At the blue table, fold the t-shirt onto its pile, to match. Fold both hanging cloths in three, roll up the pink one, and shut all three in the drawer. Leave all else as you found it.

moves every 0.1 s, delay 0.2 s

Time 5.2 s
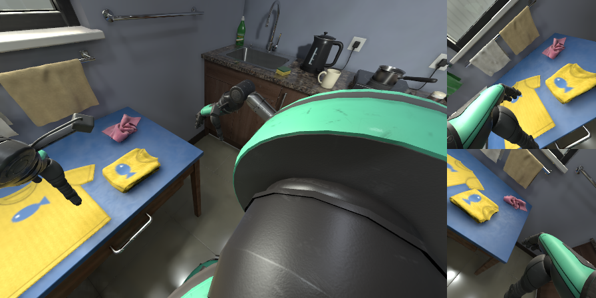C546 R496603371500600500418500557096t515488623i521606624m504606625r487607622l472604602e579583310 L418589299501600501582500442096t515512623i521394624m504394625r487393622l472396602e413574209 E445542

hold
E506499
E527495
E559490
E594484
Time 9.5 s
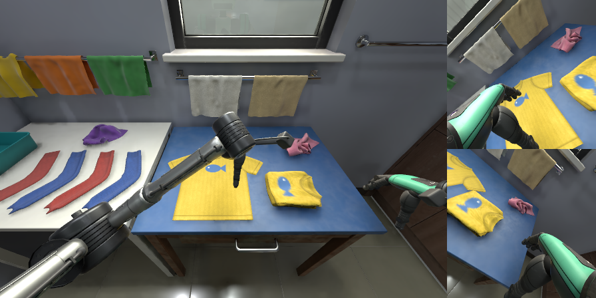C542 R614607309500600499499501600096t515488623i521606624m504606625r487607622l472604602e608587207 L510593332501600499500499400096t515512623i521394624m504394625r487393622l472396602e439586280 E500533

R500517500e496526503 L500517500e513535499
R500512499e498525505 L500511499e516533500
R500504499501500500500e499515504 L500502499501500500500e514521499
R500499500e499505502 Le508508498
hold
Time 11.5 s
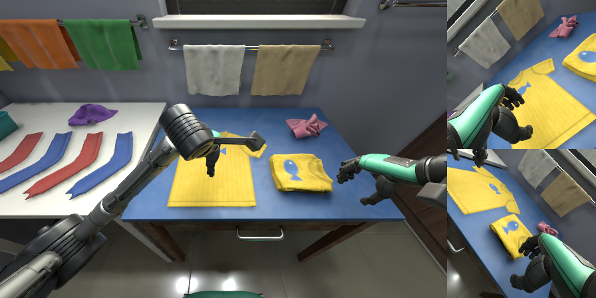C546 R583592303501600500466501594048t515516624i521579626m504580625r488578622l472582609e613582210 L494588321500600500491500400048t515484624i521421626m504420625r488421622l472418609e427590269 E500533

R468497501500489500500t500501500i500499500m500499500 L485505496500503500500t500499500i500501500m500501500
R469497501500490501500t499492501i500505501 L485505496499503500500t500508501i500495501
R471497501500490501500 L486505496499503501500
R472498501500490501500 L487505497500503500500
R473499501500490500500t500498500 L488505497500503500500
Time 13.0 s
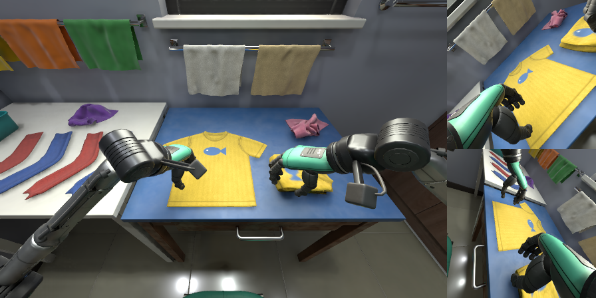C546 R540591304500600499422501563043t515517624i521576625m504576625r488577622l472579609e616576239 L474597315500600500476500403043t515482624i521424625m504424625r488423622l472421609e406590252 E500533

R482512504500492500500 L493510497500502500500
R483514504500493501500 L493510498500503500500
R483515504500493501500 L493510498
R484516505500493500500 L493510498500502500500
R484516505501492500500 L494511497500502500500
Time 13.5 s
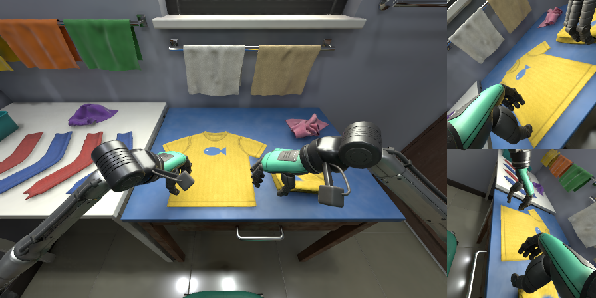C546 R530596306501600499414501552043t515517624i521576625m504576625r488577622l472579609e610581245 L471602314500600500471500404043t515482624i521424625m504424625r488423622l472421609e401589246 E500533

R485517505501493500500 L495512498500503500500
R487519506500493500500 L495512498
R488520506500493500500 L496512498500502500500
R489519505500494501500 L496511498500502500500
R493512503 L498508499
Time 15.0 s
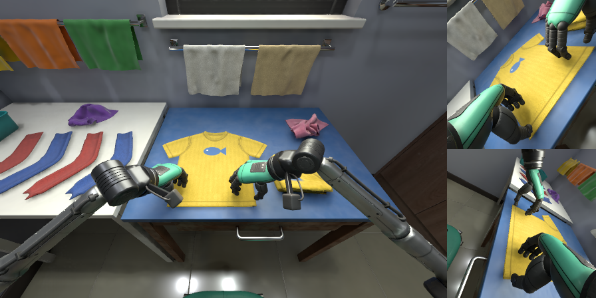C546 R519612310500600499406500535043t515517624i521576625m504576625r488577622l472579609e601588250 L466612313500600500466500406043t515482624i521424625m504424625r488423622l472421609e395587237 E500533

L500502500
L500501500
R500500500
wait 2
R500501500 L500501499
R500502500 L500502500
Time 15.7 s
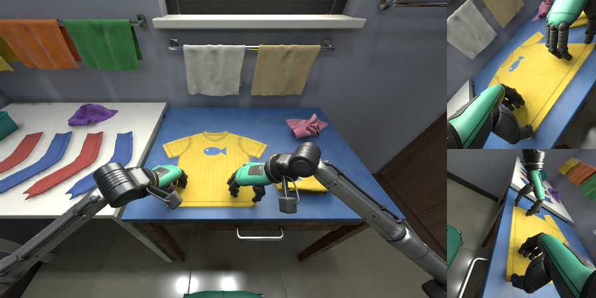C546 R518614310500600499406500535043t515517624i521576625m504576625r488577622l472579609e601588250 L466614313500600500466500406043t515482624i521424625m504424625r488423622l472421609e395587236 E500533

R500503500 L500503500
R500503500 L500503500
R500503500 L500503499
R500503499 L500503500
hold
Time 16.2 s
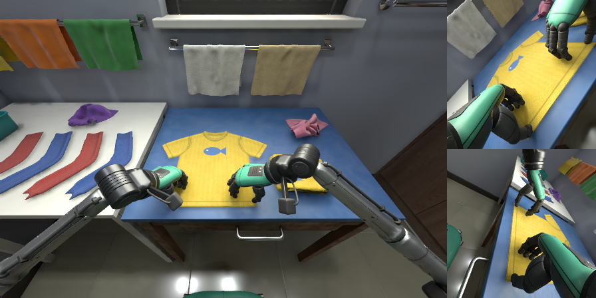C546 R518615310500600499406500535043t515517624i521576625m504576625r488577622l472579609e601589249 L466615313500600500466500406043t515482624i521424625m504424625r488423622l472421609e395587235 E500533

hold
hold
Rt500505500i500495500m500496500r500495500l500494500 Lt500495500i500505500m500504500r500505500l500505500
R501502500500499499500
Ri500495500m500496500r500495500l500494500 Lt500495500m500504500r500505500l500505500
R501502500t500504500i500495500m500496500r500495500l500495500 Lt500496500i500505500m500504500r500505500l500505500
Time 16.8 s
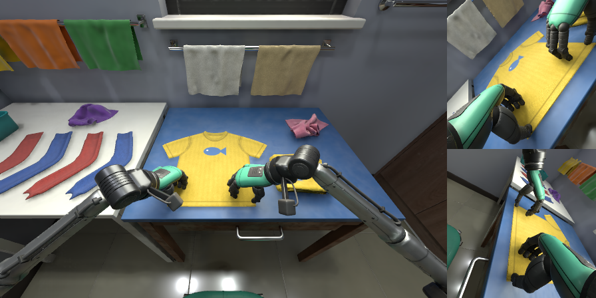C546 R518615310500600500406500535039t515520624i521574625m504574625r488574622l472576609e601589249 L466615313500600501466500406040t515481624i521426625m504426625r488426622l472424609e395587235 E500533

Ri500495500m500496500r500495500l500495500 Lt500496500i500505500m500504500r500505500l500505500
Rt500504500i500495500m500496500r500495500l500495500 Lt500496500i500505500m500504500r500505500l500505500
Rt500504500i500494500m500496500r500495500l500495500 Lt500496500i500505500m500504500r500505500l500505500
Rt500504500i500494500m500496500r500495500l500495500 Lt500496500i500505500m500504500r500505500l500505500
Rt500504500i500493499m500496500r500495500l500495500 Lt500496500i500506500m500504500r500505500l500505500
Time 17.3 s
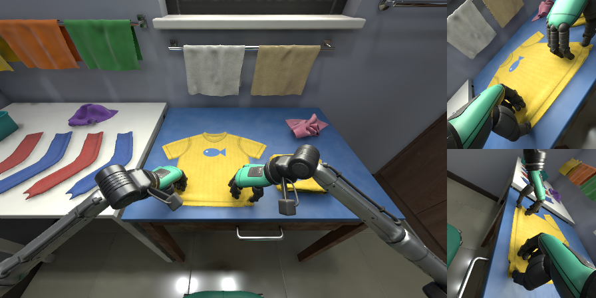C546 R518615310500600500406500535030t515524624i521570626m504569625r488567622l472568609e601589249 L466615313500600500466500406030t515476624i521431625m504431625r488433622l472431609e395587236 E500533

Rt500504500i500493499m500495500r500495500l501495500 Lt500495500i500506500m500504500r500505500l500505500
Rt500504500i500493499m500495500r500495500l501495500 Lt500495500i500506500m500504500r500505500l500505500
Rt500504500i500494500m500495500r500494500l500495500 Lt500495500i500507499m500504500r500505500l500505500
Rt500504500i500494500m500495500r500494500l500495500 Lt500495500i500507499m500504500r500505500l501505500
Rt500504500i500498499m500495500r500494500l500495500 Lt500495500i500507499m500504500r500505500l501505500
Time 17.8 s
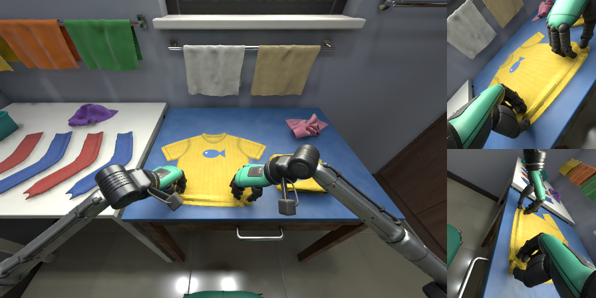C546 R518615310500600500406500535017t515531624i521563626m504562625r488558622l473559609e601589249 L466615313500600501466501406016t515469624i521438626m504438625r488442622l472440609e395588236 E500533

Rt500505500i500499499m500495500r500494500l500495500 Lt500495500i500506500m500504500r500506500l500505500
Rt500505500m500495500r500494500l500495500 Lt500495500i500506500m500504500r500506500l500505500
Rt500505500m500494500l500495500 Lt500494499i499507499m500504500r500506500l500505500
Rt500505500m500494500r500497499 Lt500494499i499508498m500504500l500504500
Rt500506500m500499500 Lt500494500i499504499m500505500
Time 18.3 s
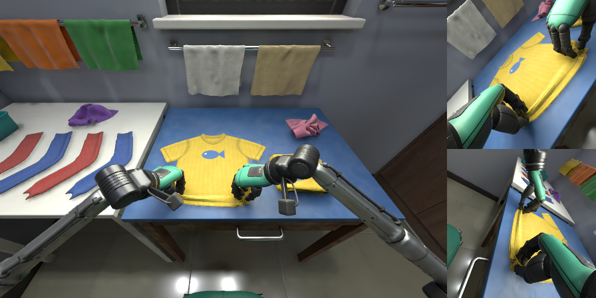C546 R518615310500600500406500534007t515537625i521562626m504556626r487549622l472551609e601589249 L466615313500600500466500406003t515463625i522445626m504444625r488450622l472448609e395588236 E500533

Rt500507500m500500499 Lt500497500i500503499m500505500
Rt500507499 Lt500499499m500506500
Rm500498499r500505500l500503500 Lt500497499i500504499m500504499
Rt502516493i499491497m500493497l500505500 Lt501481494i499511496m500504497
Rt504528485i499484494m501489495 Lt503467486i498518492m501507495
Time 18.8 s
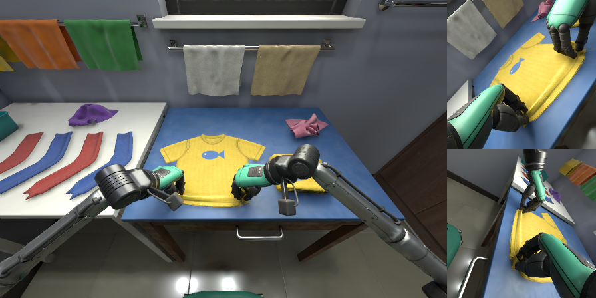C546 R518615310500600500406500534002t515542625i521562626m504556626r487547621l472549609e601589249 L466615313500600501466500406001t515463625i522447626m504449626r488453622l472451609e395588236 E500533

Rt505536479i499479492m501487494 Lt505458478i497523489m501510494
Ri499481492
hold
hold
Lm501512494
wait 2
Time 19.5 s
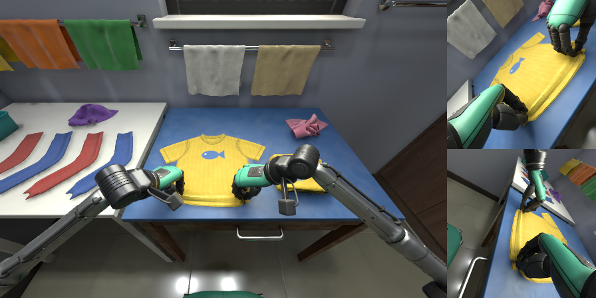C546 R518615310500600500406500534000t515546624i519560625m503555626r487552621l472554609e601589249 L466615313500600500466500406000t515459625i521447626m504448626r488453622l472451609e395588236 E500533

hold
hold
hold
L499504500
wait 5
R501503501
hold
hold
hold
R500498501499501500500 L500499500
R499493501499502500500 L501495500
R498489501500502500500 L501490501
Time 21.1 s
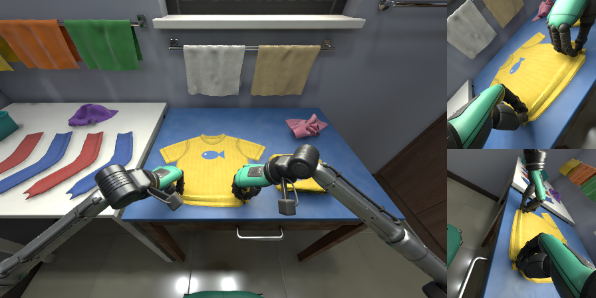C546 R518615310500600500406500534000t515546624i519560625m503555626r487552621l472554609e601589249 L466615313500600501466501406000t515459625i522447626m507447626r488453622l472451609e395587236 E500533

R498486501500502500500 L501486501
R498485501500503500500 L501484501
R498484502500503500500 L500484501
R498483503500503500500e494501507 L500484502
R497483503500503500500 L500483502
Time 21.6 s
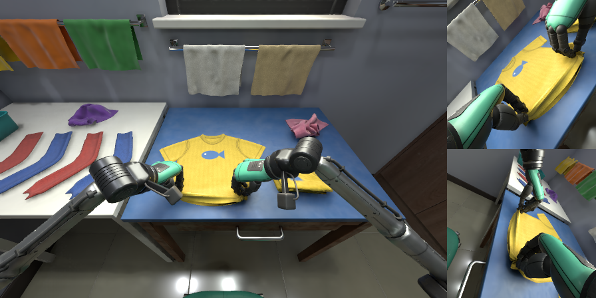C546 R517610310500600500407500538000t515546623i519560625m503555626r487552621l472554609e600588251 L466610313500600500466500406000t515459625i522447626m507447626r488453622l472451609e396587238 E500533

R497482503500503500500 L500482502
R498481503500503500500 L499481503
R498480504500503500500 L499480504
R497479505500504501500 L498479505501500500500
R497477506501504502500 L498477505501500499500
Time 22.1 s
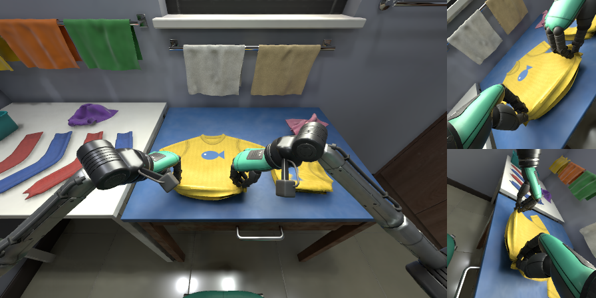C546 R516601312500600500410500543000t515546623i519560625m503555626r487552621l472554609e598588255 L466601314500600500466500406000t515459625i522447626m507447626r488453622l472451609e396586243 E500533

R497476506501504502500 L498476506502500499500
R497475506501504502500 L498475507502500499500
R497475507501505502500 L497475508502500499500
R498474508501505502500 L496474508502500499500
R497473509502505502500 L496473508503501499500
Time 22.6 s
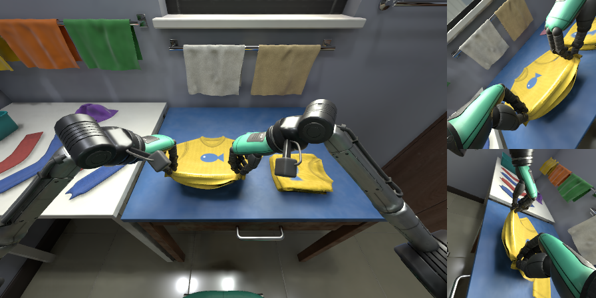C546 R514589314497600501413497549000t515546623i519560625m503554626r487552621l472554609e595585261 L465590317501600503466503406000t515459625i522447626m507447626r488453622l472451609e397584249 E500533

R497472509502505502500 L495472509503500499500
R497473509502505502500 L496473509503500499500
R498482506501504502500 L497482506
hold
R500499500 L500499500
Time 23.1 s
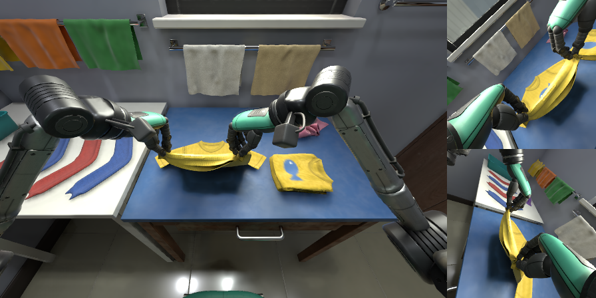C546 R512575319494600505418492557000t515546623i519560625m503554626r487552621l472554609e591581269 L463575322503600508466508406000t515459625i522447626m507447626r488453622l472451609e399581256 E500533

hold
hold
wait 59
R500486505500501501500 L498487505502500500500
R499473511501502502500 L496474509503501499500
R497467514502502502500 L495467512503501499500
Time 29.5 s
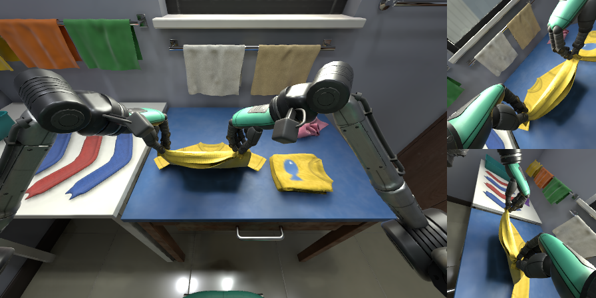C546 R512574320493600505419492558000t515546623i519560625m503554626r487552621l472554609e591581269 L463574323503600508466508406000t515459625i522447626m507447626r488453622l472451609e399580257 E500533

R496469514501502502500 L495468512503501499500
R496470512501503502500 L495469512503501499500
R496470511502503502500 L495470512503502499500
R495472510502503502500 L495472513503503499500
R494473509502503501500 L495473513503503498500
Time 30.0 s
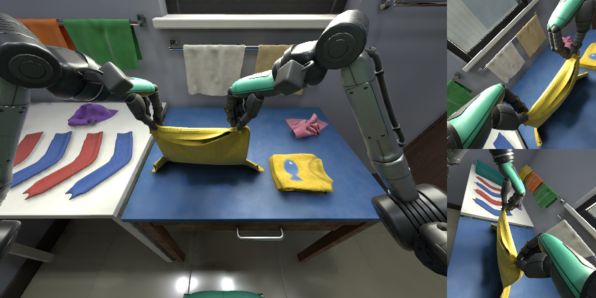C546 R511558327490599507422487561000t515546623i519560625m503554626r487552621l472554609e586574278 L460558329505599513464514408000t515459625i522447626m507447626r488453622l472451609e401575265 E500533

R493475507501503501500 L495475513503502498500
R493476506501503501500 L495477512503502499500
R493479504501503502500 L494479513503503500500
R493481502502504501500 L494481513502503499500
R492482501501504501500 L495482514502503499500
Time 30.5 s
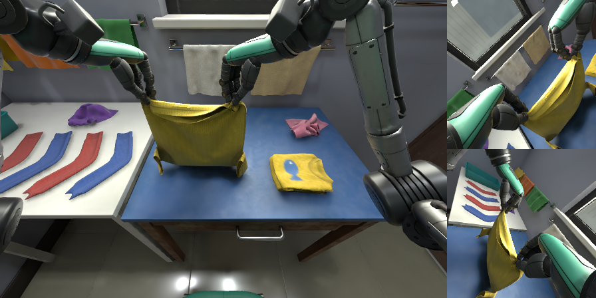C546 R508546330488599510425485564000t515546623i519560625m503554626r487552621l472554609e581566285 L458547335508598517461519410000t515459625i522447626m507447626r488453622l472451609e402568272 E500533

R491482500501504501500 L495483514502504499500
R491483498501504501500 L494483515502505499500
R490484497501505501500 L494484516501505499500
R488484497501505501500 L494484517501505500500
R487485497501505501500 L494485517502506500500
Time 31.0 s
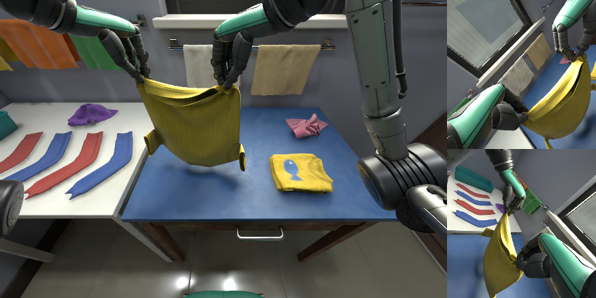C546 R503537331487598513430482569000t515546623i519560625m503554626r487552621l472554609e577560289 L455537343510598519454522414000t515459625i522447626m507447626r488453622l472451609e404563276 E500533

R486486497501505500500 L493485516502507499500
R486486496500505500500e491483506 L493486516501507499500
R485487496500505500500e495480505 L494487516501507499500
R485488496501505501500e495482505 L495489515501507500500
R484491496501505501500e491486504 L494491514501506500500
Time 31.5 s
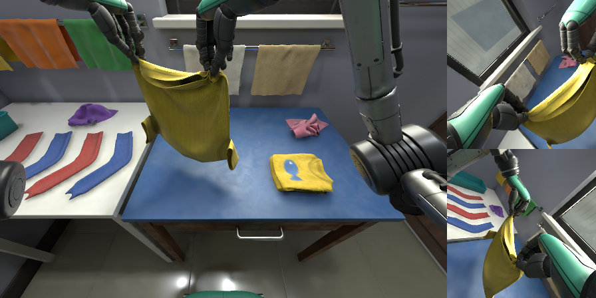C546 R496529330488598514437481575000t515546623i519560625m503554626r487552621l472554609e571553292 L452530352514597519445524420000t516459625i522447627m507447626r488453622l472451609e407557281 E500533

R484492496501505501500e493485504 L494493513501506500500
R484494496500504500500e497481503 L494494512502506499500
R484496496500503500500e500481502 L495497510501506499500
R484497497500502500500e499482501 L495497509501505499500
R484498497500502501500e496486501 L495499508501505500500
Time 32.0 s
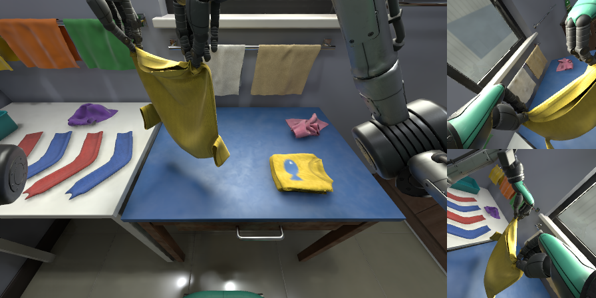C546 R488526328489598516443480580000t514546623i519560625m503554626r487552621l472554609e569544294 L449526359517597519437525427000t516459625i522447627m507447626r488453622l472451609e409551284 E500533

R483500496500502501500e495487501 L495500507501505500500
R483500496500503500500e496484501 L496499507501505500500
R483499496e496480500 L496499507500504499500
R483499497500502500500e496480500 L496500507500504499500
R482499497500502501500e495480499 L496499507501504499500
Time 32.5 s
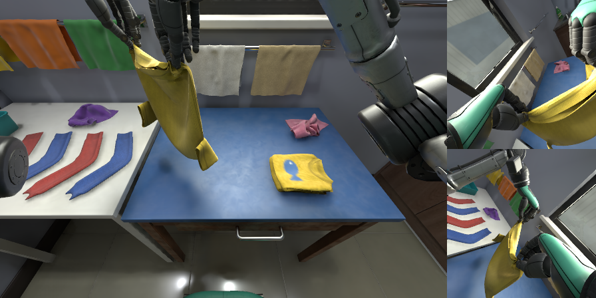C546 R480525326489598517447480582000t514546623i519560625m503554626r487552621l472554609e567536295 L447526363519596519430527433000t516459625i522447627m507447626r488453622l472451609e411548286 E500533

R482500497500502501500e493481499 L496500506501505500500
R481499496501502500500e490484499 L495499506501505500500
R481500496501502500500 L496500506500504500500
R480499497500502500500 L496499506500504500500
R480499497500502500500 L496499505500504500500
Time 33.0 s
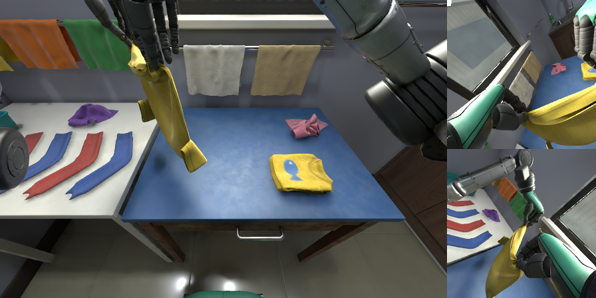C546 R471526325490598517450480584000t514546623i519560625m503554626r487552621l472554609e563526295 L445526366521596518426528439000t516459625i522446627m507447626r488453622l472451609e412545287 E500533

R480500497500502500500 L496499505501504500500
R480499496 L496499505501504499500
R480499496500501501500 L497499504500504499500
R479500496 L497499504500504500500
R478500497500501500500e483488496 L497500503500504500500
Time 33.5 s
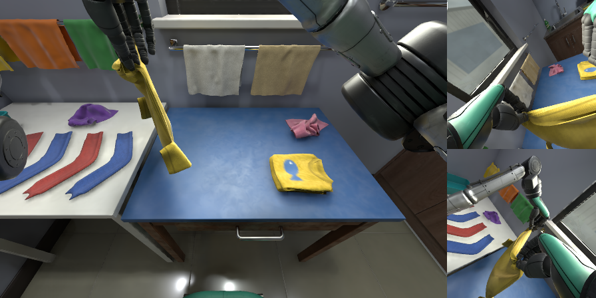C546 R460525324490598517452480586000t514546623i519560625m503554626r487552621l472554609e554523295 L443525369523596517422529445000t516459625i522446627m507447626r488453622l472451609e414541288 E500533

R478499496e485481494 L497499503501503500500
R478499496501501500500e488480493 L497500502501503500500
R477499496e486480492 L497499502501503500500
R477500496500501500500e484482492 L497500501500503500500
R479499497e485483491 L497499501500503500500e501495499
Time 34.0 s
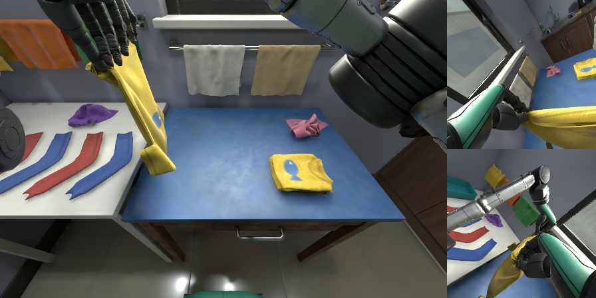C546 R449526322491598518454480586000t514546623i519560625m503554626r487552621l472554609e546517292 L441526371524596516419529450000t516459625i522446627m507448626r488453622l472451609e415538289 E500533

R486499497e492491494
Re496497498
hold
R501499500500500501500
hold
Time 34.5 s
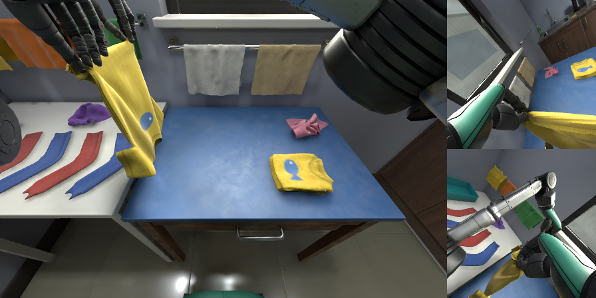C546 R442525321491598518455480587000t514546623i519560625m503554626r487552621l472554609e540510289 L440526371525596515417529452000t516459625i522446627m507447626r488453622l472451609e416535289 E500533

hold
hold
hold
hold
hold
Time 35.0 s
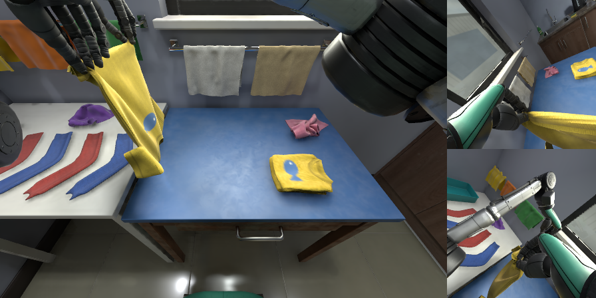C546 R442526322490598518455480587000t514547623i519560625m503554626r487552621l472554609e540511289 L440526371525596515417529452000t516459625i522446627m507447626r488453622l472451609e416536289 E500533

hold
hold
hold
hold
hold
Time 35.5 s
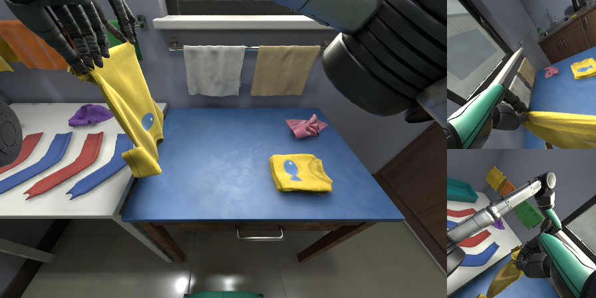C546 R442526322490598518455480587000t514546623i519560625m503554626r487552621l472554609e540511289 L440526371525596515417529452000t516459625i522446627m507447626r488453622l472451609e416535289 E500533

hold
hold
hold
R499506500e501496499 L501505501
R498512501e501492498 L501511502
